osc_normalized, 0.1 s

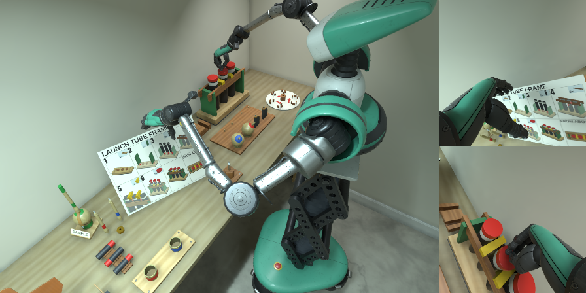R 588 -437 258, 4 -1 -100, 97 24 3, 0, tips 11 43 119, 23 45 123, 3 50 124, -13 51 122, -27 53 109. L 577 201 353, 19 -16 -97, -96 19 -22, 93, tips 15 7 124, 21 -100 125, 4 -101 125, -12 -101 122, -28 -101 104. Base. Camera 34 875 1057, 30 -65 -70, -93 -36 -6

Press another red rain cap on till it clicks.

[0.000, 0.000, 0.000, 0.000, 0.000, 0.000, 1.00, 0.000, 0.000, 0.000, -0.006, -0.001, 0.002, 0.000, 0.000, 0.000, 0.000, 0.000, 0.000, 0.000, 0.000, 0.000, 0.027, -0.028, -0.001, 0.004, 0.005, 0.000, -0.93, 0.000, 0.000, 0.000, 0.000, 0.000, 0.000, 0.000, 0.000, 0.000, 0.000, 0.000, 0.000, 0.000, 0.000, 0.000, 0.000, 0.000, 0.000]
